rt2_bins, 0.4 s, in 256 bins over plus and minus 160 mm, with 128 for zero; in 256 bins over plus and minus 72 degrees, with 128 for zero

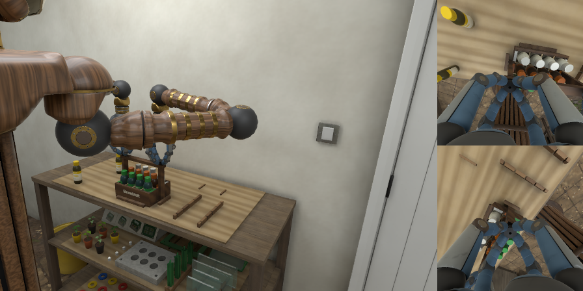R 555 -102 1049, 0 0 -100, -96 27 0, 21, tips 0 -20 178, 21 0 178, 0 21 178, -20 0 178. L 554 109 1049, 0 0 -100, 81 -58 0, 22, tips 0 21 178, 22 0 178, 0 -21 178, -21 -1 178. Base. Camera -371 -839 1497, 85 42 -30, 46 -89 5

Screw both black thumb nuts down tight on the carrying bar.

0 129 128 128 128 128 56 246 128 128 128 128 128 128 128 128 128 128 128 128 128 128 128 128 128 55 245 128 128 128 128 128 128 128 128 128 128 128 128 128 128 128
